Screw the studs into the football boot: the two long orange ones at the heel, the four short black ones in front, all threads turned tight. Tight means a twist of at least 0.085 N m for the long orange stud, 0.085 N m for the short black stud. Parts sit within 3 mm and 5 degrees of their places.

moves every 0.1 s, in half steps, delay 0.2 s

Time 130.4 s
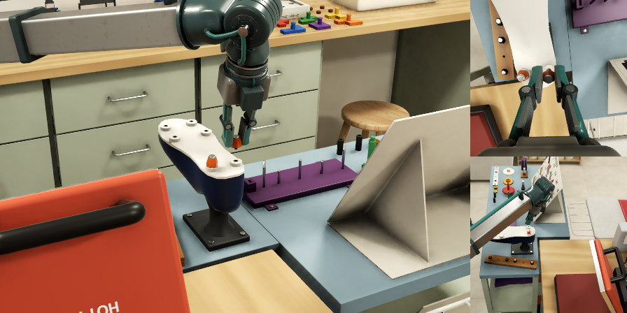C526 R497620514490595529594500534016e480570507

hold
R500504500
R500510500
R500514500
R500516500
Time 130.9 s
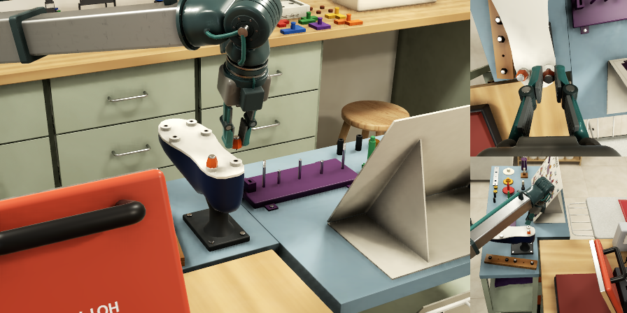C526 R497620514490595529594500534016e480571507

R500516500
R500516500
R500516500
R500514500
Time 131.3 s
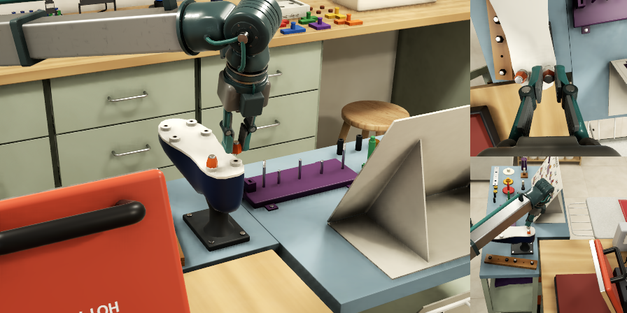C526 R497623514490595529594500534016e480573507

R500514500
R500512500
R500512500
R500510500
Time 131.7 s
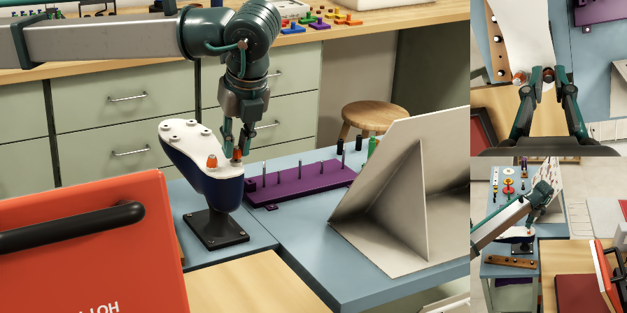C526 R497625514490595529594500534016e480575507

R500508500
hold
R500500500
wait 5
R500500500502526500500
R500500500502556500500
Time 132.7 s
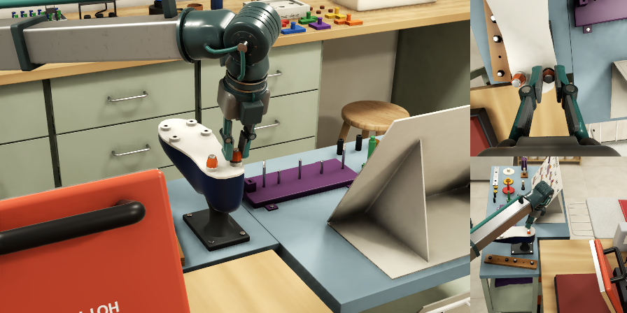C526 R497626514490595529594500534016e480576507

R500500500500596500500
R500500500500624502500
R502500500500642502500
R502500500500648502500
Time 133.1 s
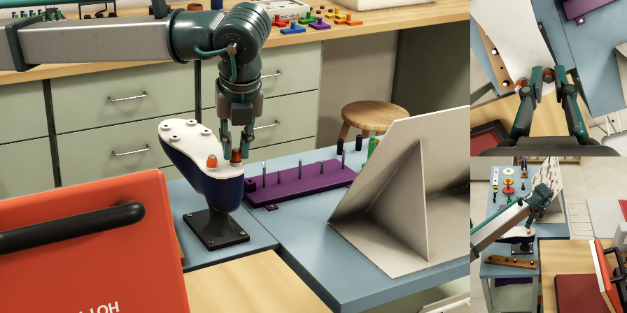C526 R497626514502595531600500495016e473576506

R502500500500652502500
R500500500500652502500
R500502500502654500500
R500502500502654500500
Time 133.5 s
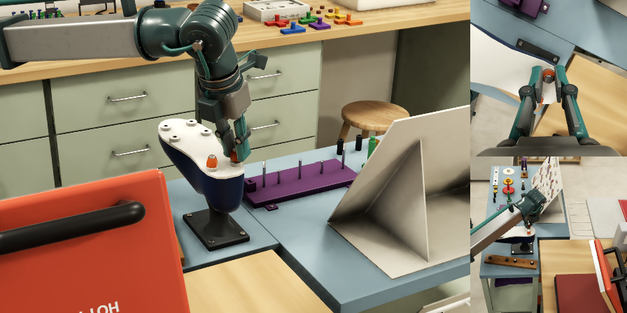C526 R497626514523595520566500425016e462576512

R500502500502654500500
R500502500502652500500
R500502500502652500500
R500502500500652500500
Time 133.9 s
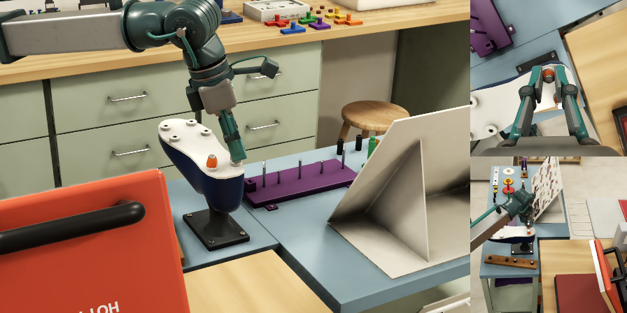C526 R497626514530595497490500401015e457576524

R500502500500654500500
R500502500502654500500
R498502500502654500500
R498502500500652500500
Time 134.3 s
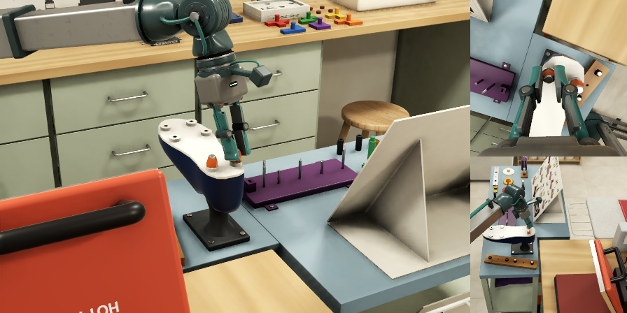C526 R497626513518595476420500439015e463576535

R498502500500652500500
R498502500500654500500
R498502502500654500500
R500502502500654502500
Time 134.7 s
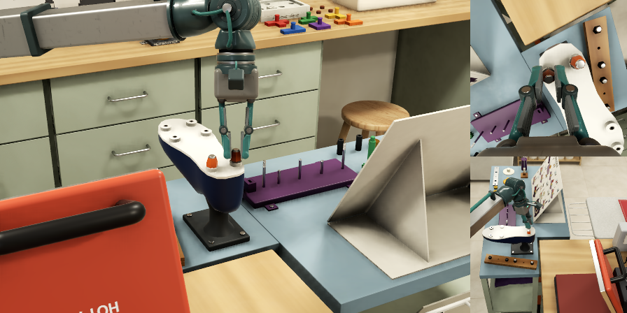C526 R497626513495595471401500516015e476576537

R500502502500654502500
R500502502500646502500
R500500502500608502500
hold
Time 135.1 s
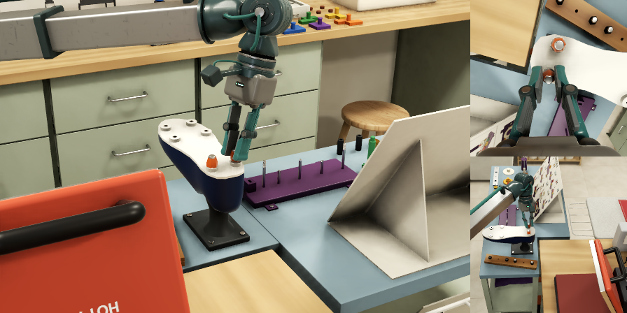C526 R497626513475595484445499583015e488576530

R500500500500526500500
hold
hold
hold
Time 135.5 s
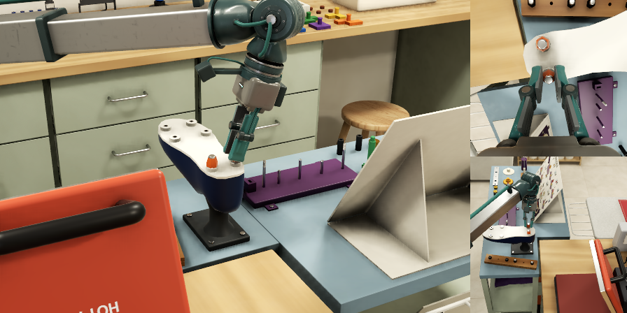C526 R497626513471595491469499595015e490576526

R500500500500500500510
hold
hold
hold
R500500500500496500500
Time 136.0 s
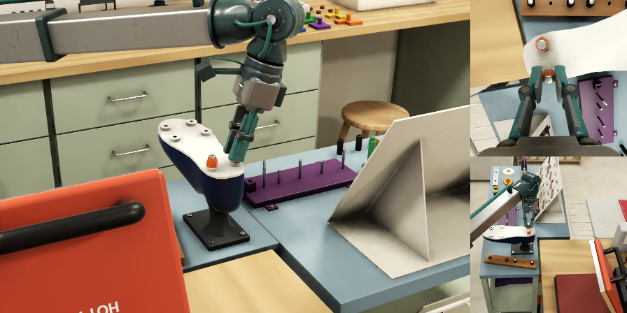C526 R497626514471595491469499595024e490576526

R500500502500472498500
R500502502502442498500
R498502504504406494500
R498500502508376490500
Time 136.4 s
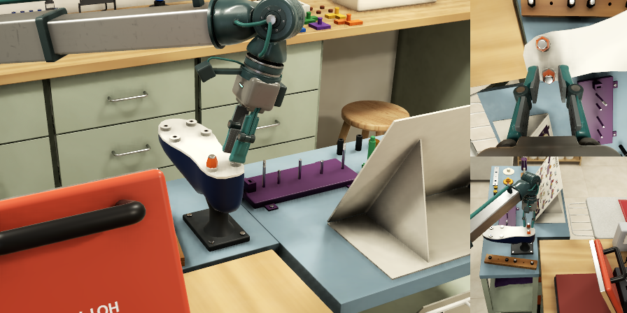C526 R497626514472595490463499593026e489576528

R496500502514358488500
R498500500518350489500
R498500500520346491500
R500500498522346495500
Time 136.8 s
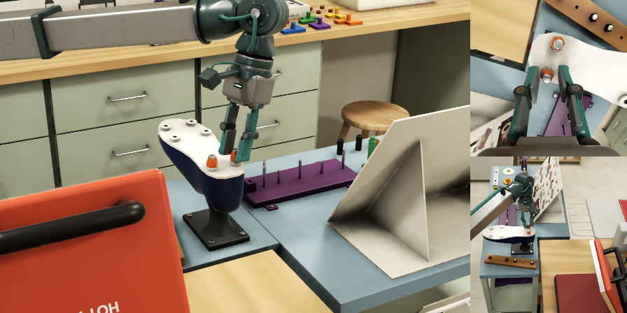C526 R496626514486597481415498553026e479575532

R500500498522344499500
R502502498522344505500
R504502498520344509500
R504502498518344513500
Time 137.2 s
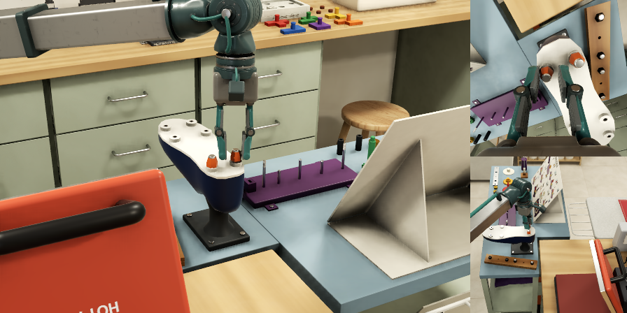C526 R496626514502599489404499473026e471574527

R504502500512344510500
R502502500508344508500
R502500500504344504500
R500500500502344502500
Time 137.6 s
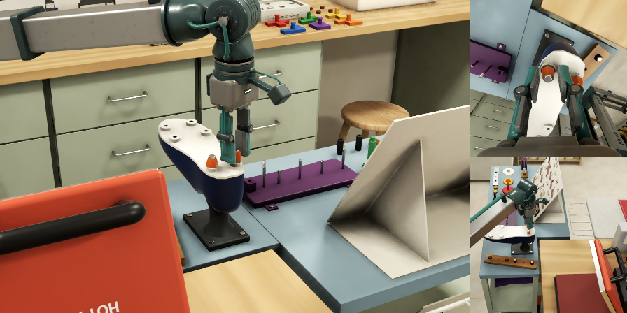C526 R497627514501600499455500411026e473574522

R500500500500344500500
R500500500500344500500
R500500500500344500500
R500500500500344500500
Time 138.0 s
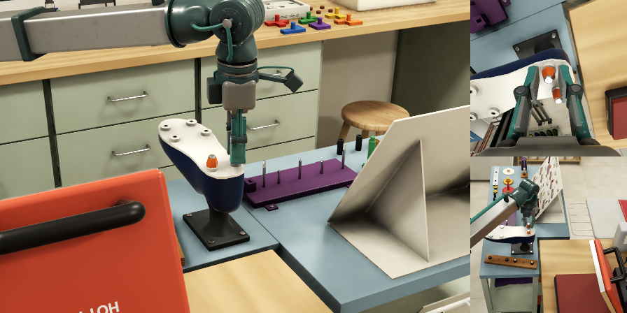C526 R497627514500600501536501407026e474574522

R500500500500346498500
R500500500500346498500
R500500500500344498500
R500500500500344498500
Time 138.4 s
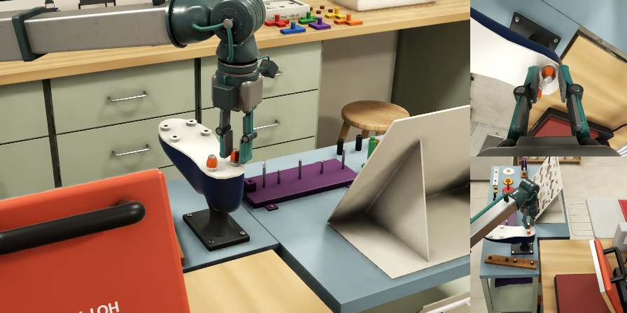C526 R497627514499600501593501463026e474574522

R500500500500344498500
R500500500500352500500
R500500500500390500500
hold
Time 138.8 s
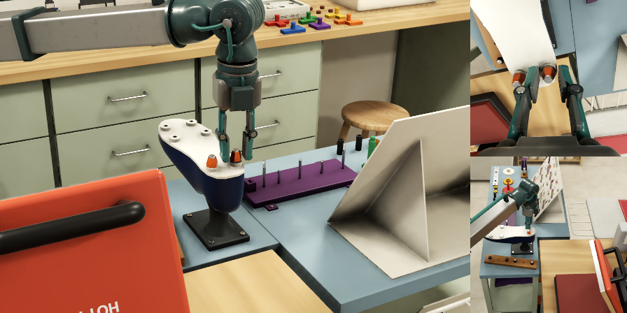C526 R497627514500600501590500544026e474574522

hold
hold
R500500500500498500500
hold
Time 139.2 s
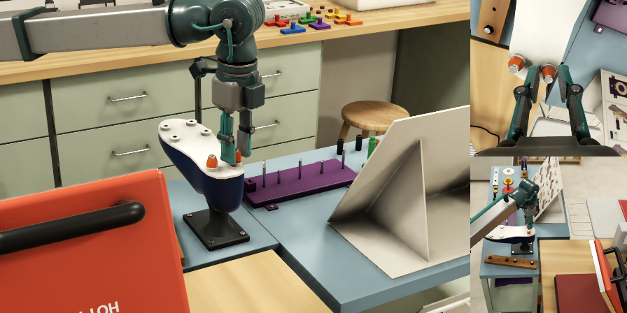C526 R497627514500600500567500574026e474574522

hold
R500500500500500500474
hold
hold
hold
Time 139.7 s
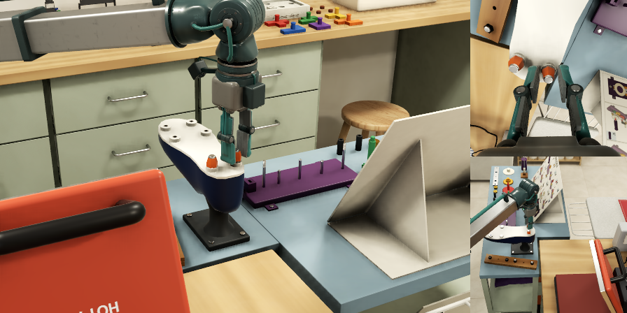C526 R497627514500600500567500574022e474574522

hold
hold
R500500500500504500500
R500500500500526500500
R500498500500556500500
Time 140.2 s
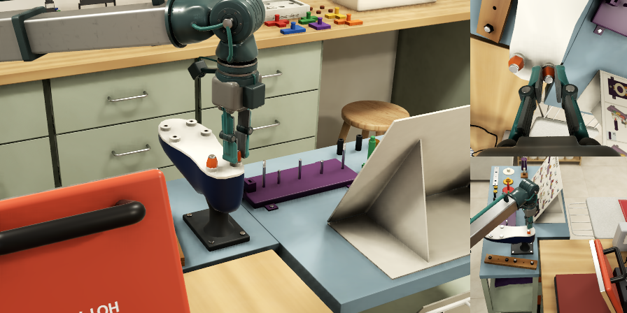C526 R497627514500600500567500574015e474574522

R500498500500594500500
R500498500500624500500
R500498500500642500500
R500498500500652500500
